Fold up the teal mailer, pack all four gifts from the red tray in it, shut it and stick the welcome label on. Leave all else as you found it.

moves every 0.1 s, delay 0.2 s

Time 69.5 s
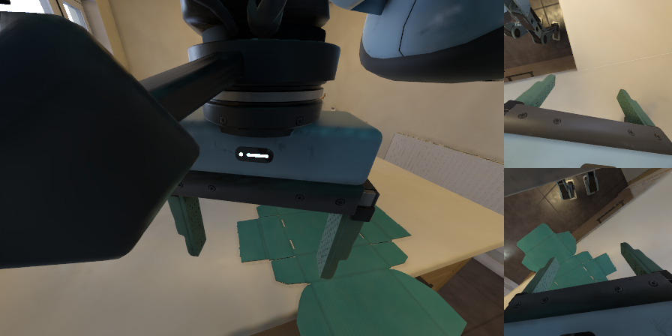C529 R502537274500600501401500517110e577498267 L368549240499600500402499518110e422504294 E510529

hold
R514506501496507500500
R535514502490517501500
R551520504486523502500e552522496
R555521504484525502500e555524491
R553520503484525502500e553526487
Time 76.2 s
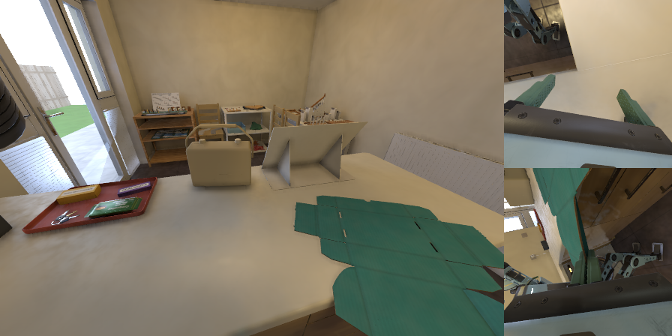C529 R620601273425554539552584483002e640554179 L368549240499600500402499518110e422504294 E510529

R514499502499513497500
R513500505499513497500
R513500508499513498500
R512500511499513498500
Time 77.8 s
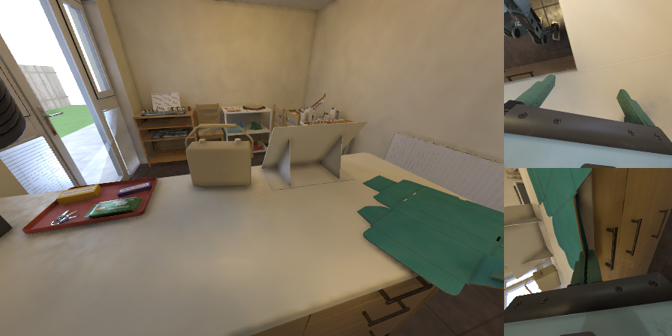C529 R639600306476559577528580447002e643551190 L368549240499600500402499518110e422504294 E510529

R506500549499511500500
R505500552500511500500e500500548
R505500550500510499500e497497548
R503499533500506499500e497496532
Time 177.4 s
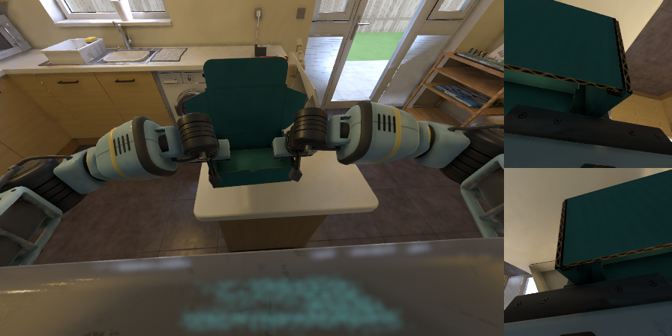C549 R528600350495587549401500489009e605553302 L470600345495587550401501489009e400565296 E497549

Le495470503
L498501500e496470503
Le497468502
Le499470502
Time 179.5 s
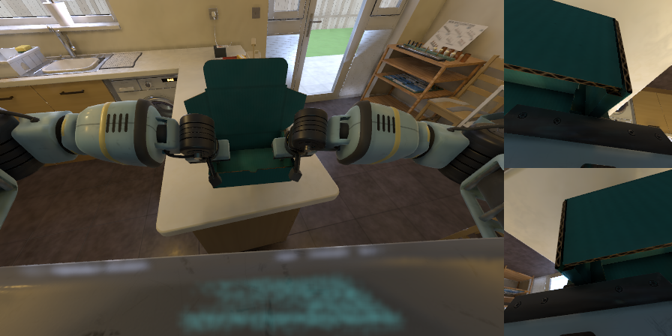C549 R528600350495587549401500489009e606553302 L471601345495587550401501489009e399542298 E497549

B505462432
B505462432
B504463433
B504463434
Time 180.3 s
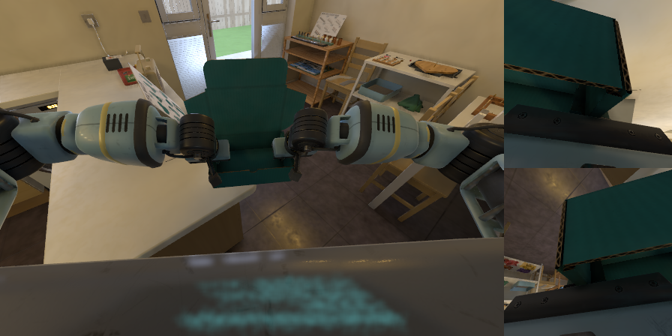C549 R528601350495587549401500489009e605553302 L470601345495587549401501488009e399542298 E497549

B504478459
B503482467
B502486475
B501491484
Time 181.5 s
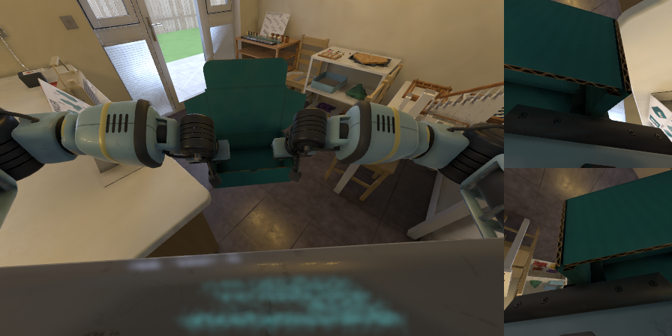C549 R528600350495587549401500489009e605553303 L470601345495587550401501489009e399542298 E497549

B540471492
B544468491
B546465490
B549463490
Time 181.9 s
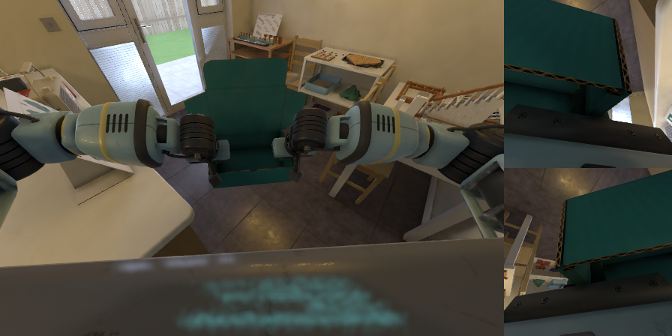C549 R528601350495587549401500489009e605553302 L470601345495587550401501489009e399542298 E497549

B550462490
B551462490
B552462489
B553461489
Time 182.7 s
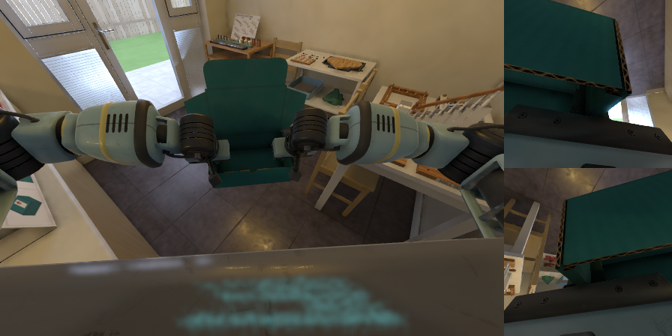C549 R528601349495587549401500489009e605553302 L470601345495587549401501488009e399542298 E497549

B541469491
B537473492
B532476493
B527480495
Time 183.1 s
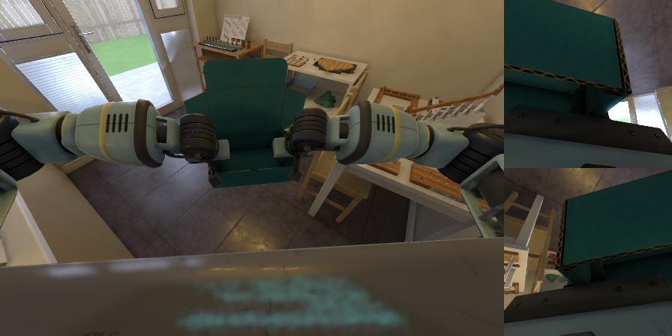C549 R528601349495587549401500489009e605553302 L470601345495587549401501489009e399542298 E497549

B522484496
B516488497
B510492498
B505497499
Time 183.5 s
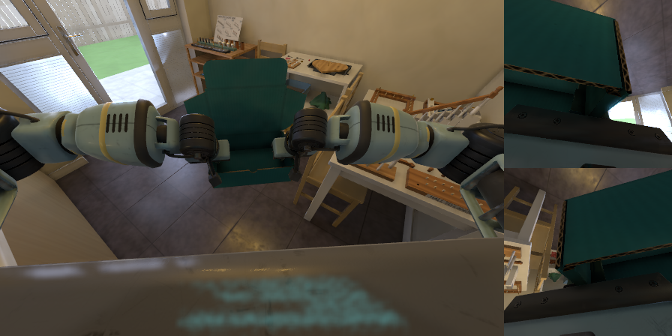C549 R528601349495587549401500489009e605553302 L470601345495587549401501488009e399542297 E497549

B505499503
B511499511
B521497520
B530495528
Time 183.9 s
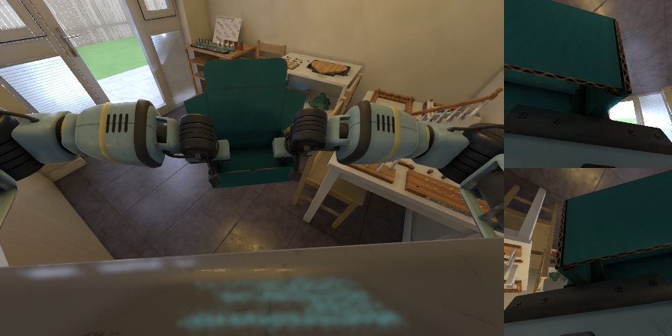C549 R528600350495587549401500489009e605553304 L470600345495587550401501489009e399542299 E497549

B539494535
B546494542
B553493549
B558493554
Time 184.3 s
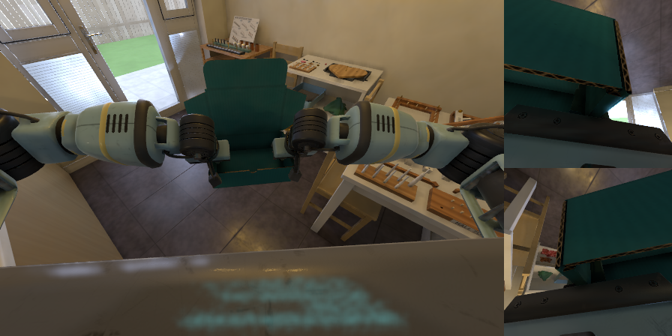C549 R528600350495587549401500489009e605553303 L470601345495587550401501488009e399542299 E497549

B563493558
B566493561
B568492563
B570492565
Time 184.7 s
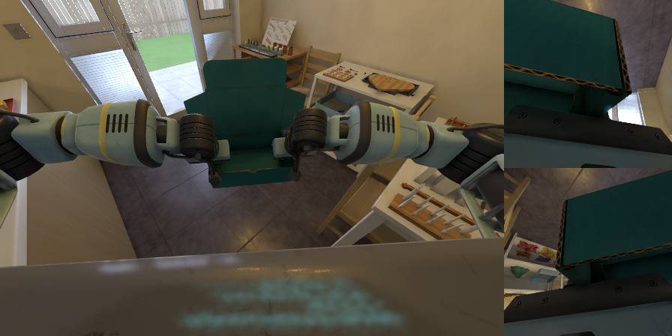C549 R528601350495587549401500489009e605553303 L470601345495587550401501488009e399542298 E497549

B570492565
B568493564
B565493561
B562493558
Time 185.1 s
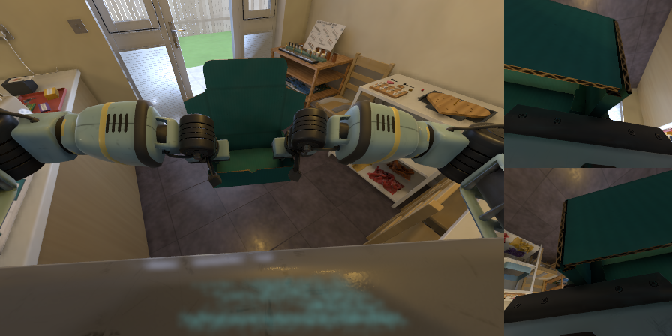C549 R528601349495587549401500489009e605553302 L470601345495587549401501488009e399542297 E497549

B558493553
B551494547
B544494541
B536495534
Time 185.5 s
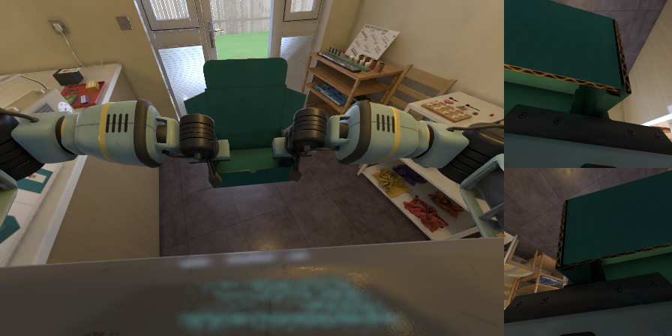C549 R528601349495587549401500489009e605553302 L470601345495587549401501489009e399542297 E497549

B527496526
B519497518
B510498510
B504500503
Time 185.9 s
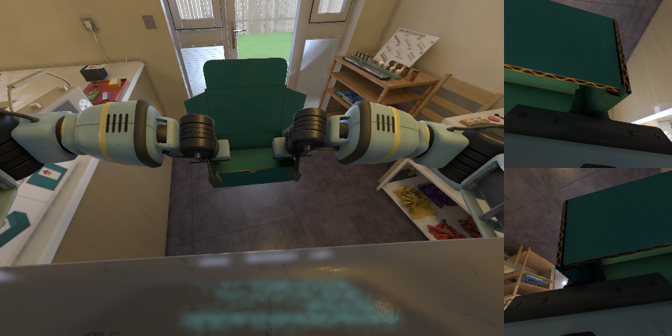C549 R528601349495587549401500489009e605553302 L470601345495587549401501489009e399542297 E497549

B504500500
B508500501
B513500502
B518500503
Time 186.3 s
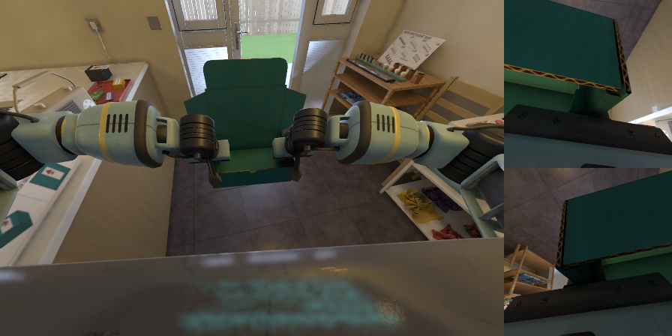C549 R528600350495587549401500489009e605553303 L470600345495587550401501489009e399542299 E497549

B523500504
B527501505
B531501505
B535501506
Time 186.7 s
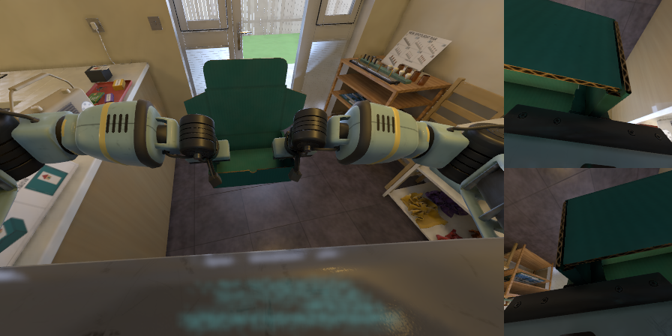C549 R528600350495587549401500489009e605553303 L470601345495587550401501489009e399542298 E497549

B539501506
B543501507
B547501507
B550501508
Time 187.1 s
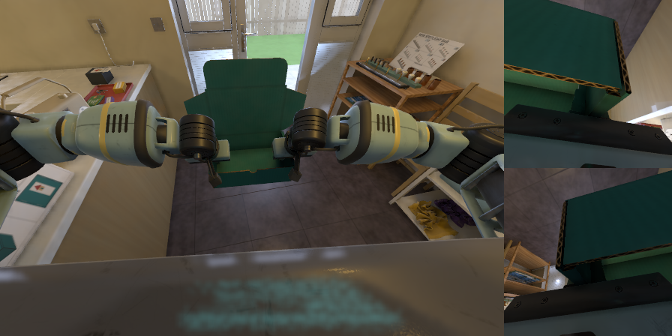C549 R528601350495587549401500489009e605553303 L470601345495587550401501489009e399542298 E497549

B553501509
B556501510
B560502510
B562502510
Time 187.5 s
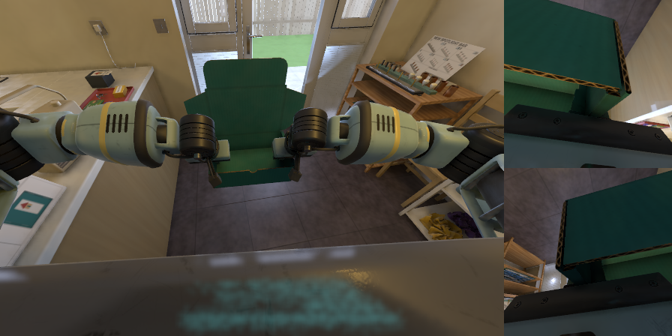C549 R528600350495587549401500489009e605553303 L470601345495587550401501489009e399542298 E497549

B565502511
B567502511
B570502511
B570502511
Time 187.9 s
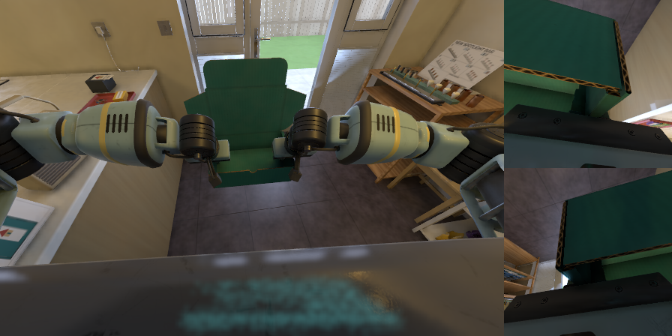C549 R528600350495587549401500489009e605553303 L470601345495587550401501489009e399542298 E497549

B572502512
B574502513
B575502513
B576502512
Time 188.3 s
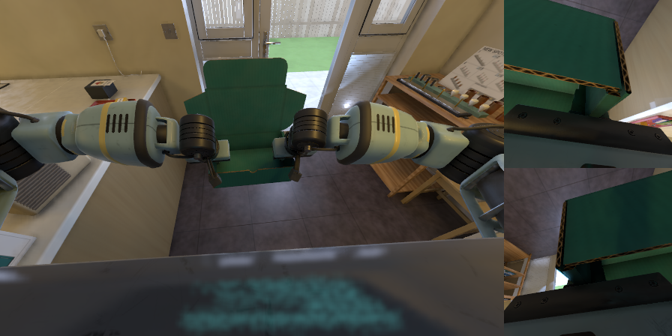C549 R528600350495587549401500489009e605553303 L470601345495587550401501489009e399542298 E497549

B576502512
B577502513
B577502513
B576502512
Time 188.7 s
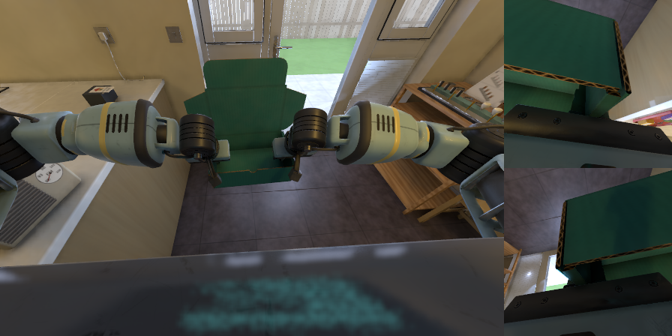C549 R528600350495587549401500489009e605553303 L470601345495587550401501489009e399542298 E497549

B575502512
B574502512
B574502512
B573502512
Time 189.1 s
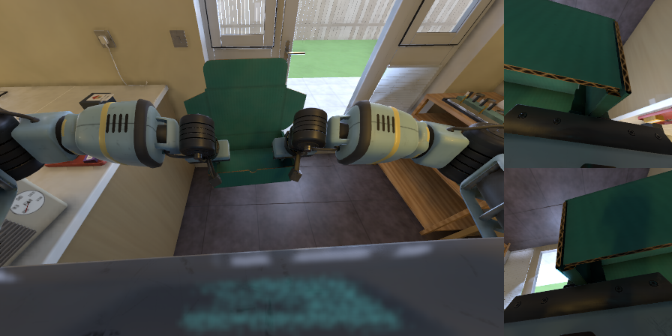C549 R528601350495587549401500489009e605553302 L470601345495587550401501489009e399542298 E497549

B570502512
B569502512
B566502511
B564502510
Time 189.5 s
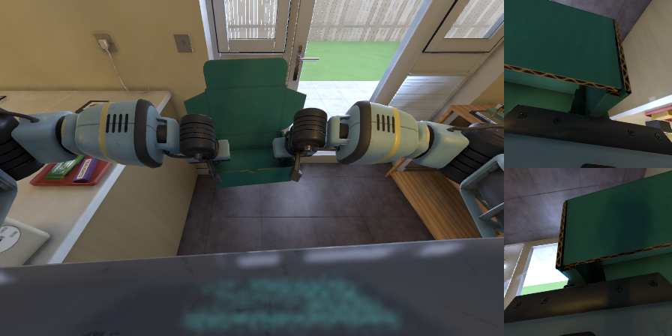C549 R528601349495587549401500489009e605553302 L470601345495587550401501489009e399542298 E497549

B561502510
B559502510
B555501509
B552501508
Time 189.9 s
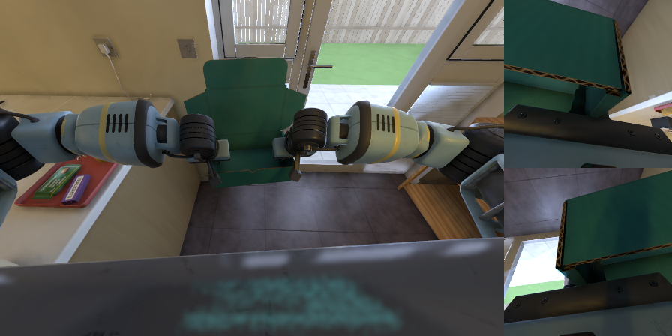C549 R528601349495587549401500489009e605553302 L470601345495587549401501489009e399542298 E497549

B548501508
B545501508
B541501507
B538501506
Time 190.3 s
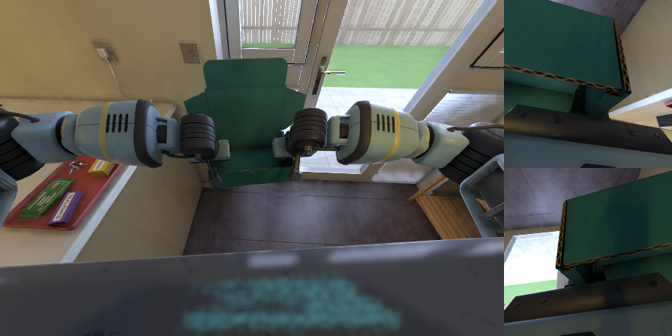C549 R528601349495587549401500489009e605553302 L470601345495587550401501489009e399542298 E497549

B534501505
B530501505
B525500504
B520500504
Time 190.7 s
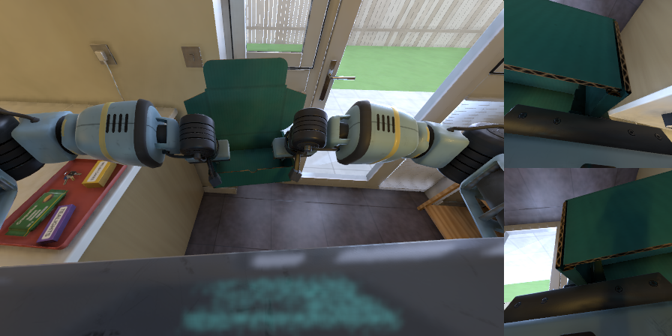C549 R528601349495587549401500489009e605553302 L470601345495587549401501489009e399542298 E497549

B516500503
B512500502
B508500501
hold
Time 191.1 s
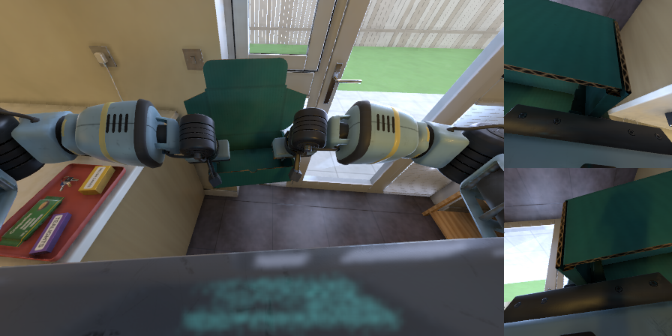C549 R528601350495587549401500489009e605553302 L470601345495587550401501489009e399542298 E497549

B502500503
B505498509
B510496517
B514494525
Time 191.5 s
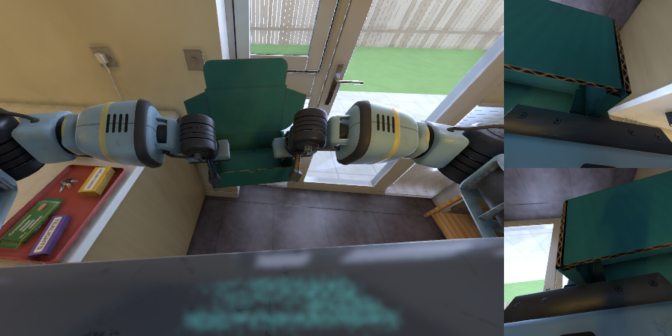C549 R528600350495587549401500489009e605553303 L470601345495587550401501489009e399542299 E497549

B518493531
B522492537
B525490544
B528489551
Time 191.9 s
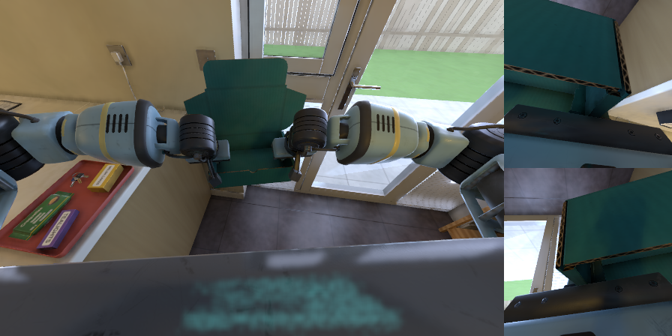C549 R528601350495587549401500489009e605553303 L470601345495587550401501488009e399542298 E497549

B532488556
B535487560
B538487565
B541486570
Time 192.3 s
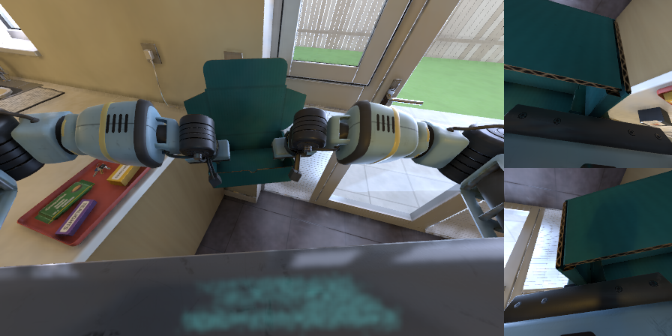C549 R528601350495587549401500489009e605553303 L470601345495587550401501489009e399542298 E497549

B542485574
B544484577
B546484580
B548484582
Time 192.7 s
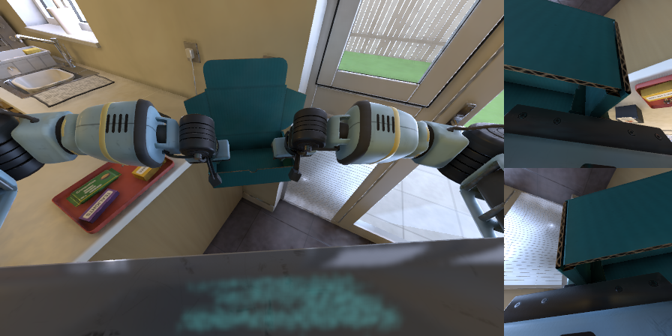C549 R528601350495587549401500489009e605553303 L470601345495587550401501489009e399542298 E497549

B549484584
B549484585
B549483585
B549483586
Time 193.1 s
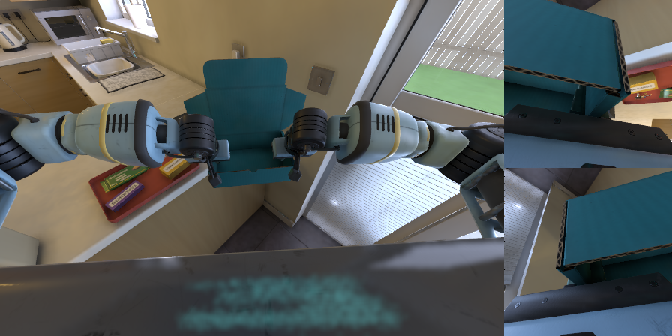C549 R528601350495587549401500489009e605553302 L470601345495587550401501489009e399542298 E497549

B549483585
B548484583
B547484580
B545485578
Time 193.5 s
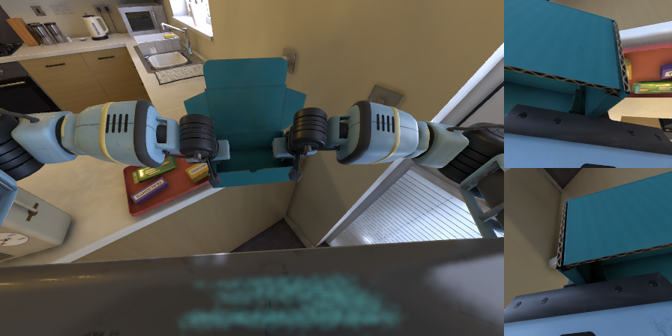C549 R528601350495587549401500489009e605553302 L470601345495587550401501489009e399542298 E497549

B544485576
B541485572
B538486567
B536487563
